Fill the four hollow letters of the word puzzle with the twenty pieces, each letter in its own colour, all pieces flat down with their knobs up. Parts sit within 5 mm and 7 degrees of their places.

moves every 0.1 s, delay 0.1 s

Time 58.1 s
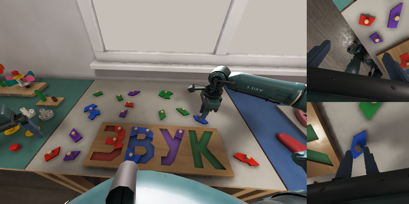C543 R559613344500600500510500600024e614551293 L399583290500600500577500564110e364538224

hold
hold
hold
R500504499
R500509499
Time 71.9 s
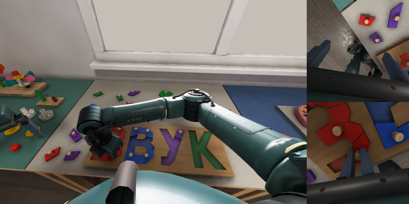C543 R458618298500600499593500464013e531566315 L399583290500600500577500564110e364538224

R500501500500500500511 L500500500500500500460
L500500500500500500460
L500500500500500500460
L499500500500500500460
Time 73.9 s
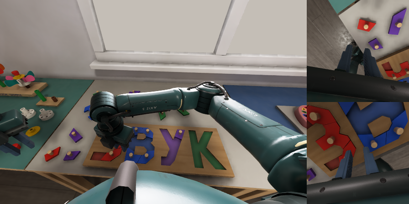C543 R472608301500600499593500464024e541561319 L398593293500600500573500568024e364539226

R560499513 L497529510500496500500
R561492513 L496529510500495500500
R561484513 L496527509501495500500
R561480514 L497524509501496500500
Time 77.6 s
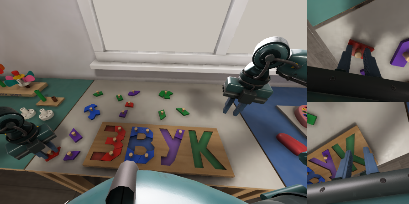C543 R569583322500600500593500464024e626541275 L396620302500600500565500576024e365545236

hold
L500501500500500500476
hold
hold
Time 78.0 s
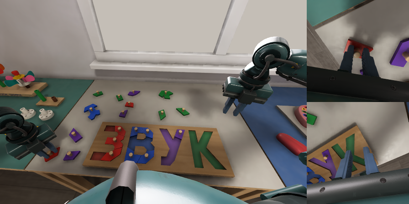C543 R569583322500600500593500464024e626541275 L396620302500600500565499576015e365545236

hold
L500493500
L501479500e499491498
L507471499500503500500
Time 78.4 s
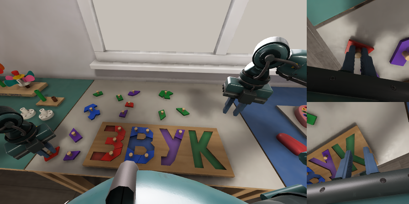C543 R569583322500600500593500464024e626541275 L396618301500600500565500576013e365545235

L517473498500508500500
L531480498500515500500
L544487497500521500500
L553493496500525500500
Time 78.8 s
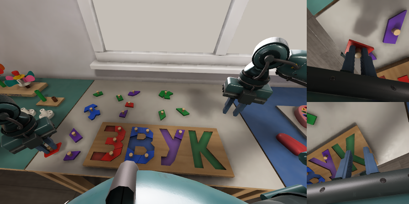C543 R569583322500600500593500464024e626541275 L406608301500600501576499565013e365542237

L556497495500526500500
L556500495499526499500e513500541
Re500499499 L556502495499526499500e516500544
L548505496500523499500
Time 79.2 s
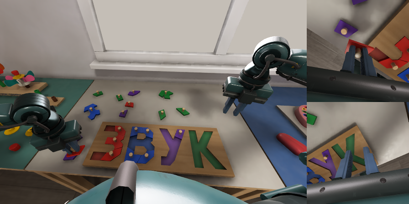C543 R569583322500600500593500464024e626541275 L430606298500600500595500531013e369542252

L537509497500517499500
L522512498500510500500
L510512499500505500500
L503511500
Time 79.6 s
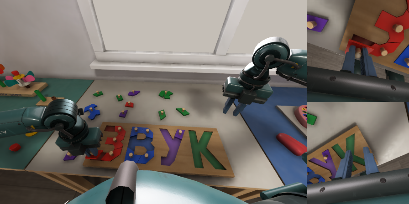C543 R569583322500600500593500464024e626541274 L444611297500600500600500509013e376545265

L500509500
L500505500
L500502500
hold
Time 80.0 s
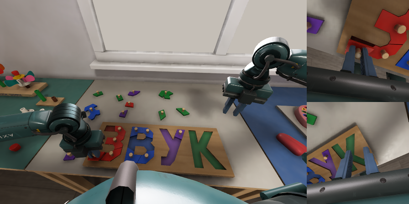C543 R569583322500600500593500464024e626541275 L444614297500600500600500509013e376547266

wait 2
L501501502500502500500
L502501504500504500500
hold
L501500501
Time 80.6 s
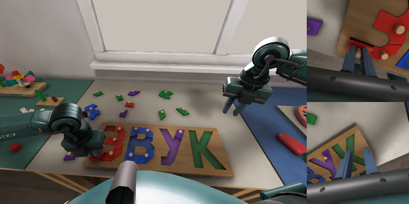C543 R569583322500600500593500464024e626541275 L445614298500600500600500506013e377547267

L500502500
L500505500
L500508500
L500508500
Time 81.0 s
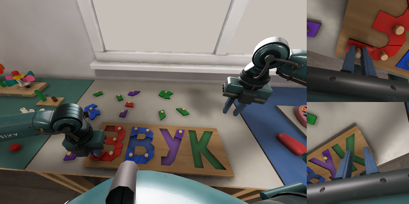C543 R569583322500600500593500464024e626541275 L445615298500600500600500505013e377548267

hold
L500501500
hold
hold
L500501500500500500511
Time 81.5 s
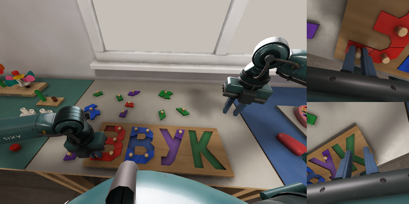C543 R569583322500600500593500464024e626541275 L445617298500600500600500505013e377549267

hold
hold
hold
L500495500
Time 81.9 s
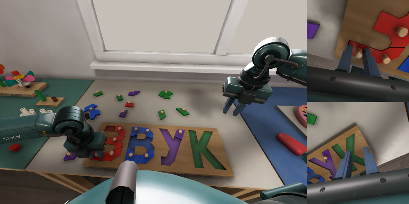C543 R569583322500600500593500464024e626541275 L445617298500600500600500505024e377549267

L500485500
L492480501
L478483501
L462489503
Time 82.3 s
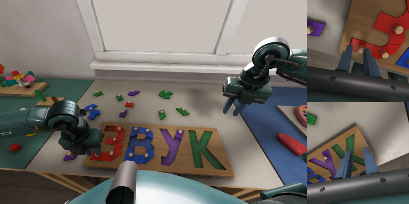C543 R569583322500600500593500464024e626541275 L442611298500600500600500505024e376546266

L448496504
L446503504
L456507503
L472509502
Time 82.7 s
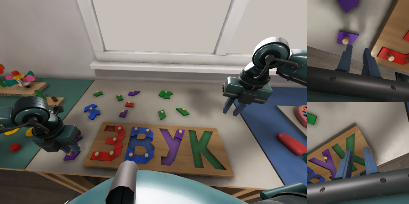C543 R569583322500600500593500464024e626541275 L422610300501600500600499505024e368544250

L487508501
L496505500
hold
hold
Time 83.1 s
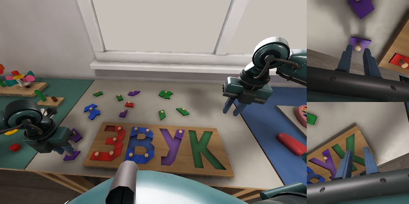C543 R569583322500600500593500464024e626541275 L416613300500600500600500505024e367544245

hold
L501504500
L501509499
L501514499
L500515500
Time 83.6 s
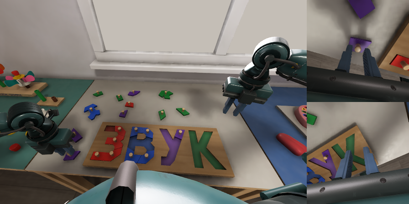C543 R569583322500600500593500464024e626541275 L416616300500600500600500505024e367545245

L500512500
L500507500
Le500498501
hold
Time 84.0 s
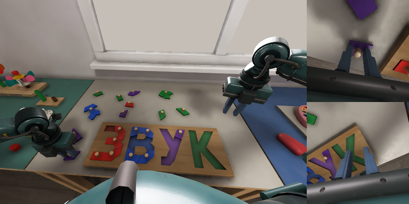C543 R569583322500600500593500464024e626541275 L416620300500600500600500505024e367547246

hold
hold
L500500500500500500476
hold
hold
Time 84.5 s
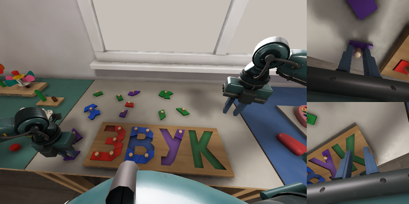C543 R569583322500600500593500464024e626541275 L416620300500600500600500505018e367546246

hold
L500498500
L501485500
L504471501500498500500
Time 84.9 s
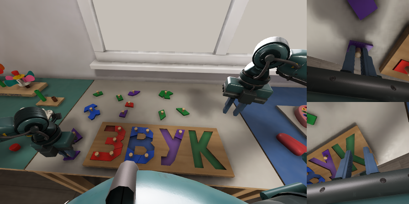C543 R569583322500600500593500464024e626541275 L416619300500600500600500505013e367546246

L513468504500492500500
L526473507500485500500
L543481511500476501500
L556487514500469501500e524497553
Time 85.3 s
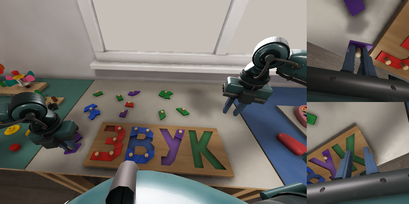C543 R569583322500600500593500464024e626541275 L425607302500600500598500521013e368543250

L561494516500465500500e532498557
L564498517501463500500
L564500516501463500500
L565500516501463499500
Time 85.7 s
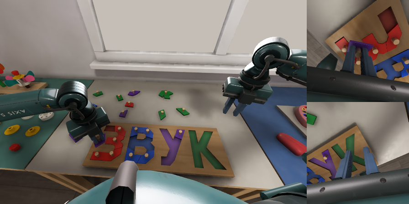C543 R569583322500600500593500464024e626541275 L451604309499600500575501567013e381543273

L564500516501463499500
L563500516501463500500
L564500516501463500500
L564501517501463499500
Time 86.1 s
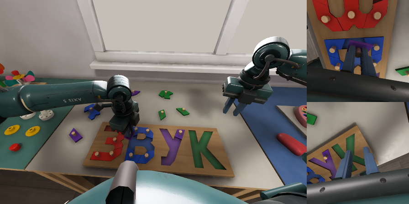C543 R569583322500600500593500464024e626541275 L479604315499600500529500596013e404545292

L564503517501463499500
L561506516501465500500
L549510512501472500500
L534514509501480499500
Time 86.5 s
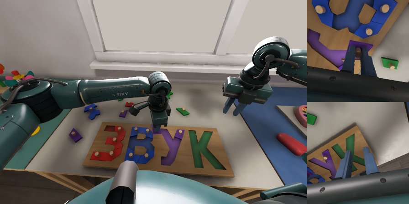C543 R569583322500600500593500464024e626541275 L506606321499600500478500598013e430548301

L517516506501488499500
L506516503
L501512501
L499508501
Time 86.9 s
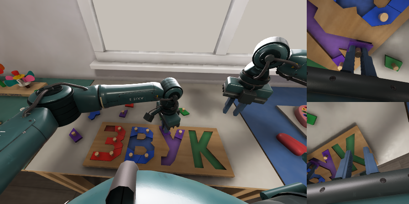C543 R569583322500600500593500464024e626541275 L513612323500600500464500593013e441551301

L499505500
hold
L500500500
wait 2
L501500501
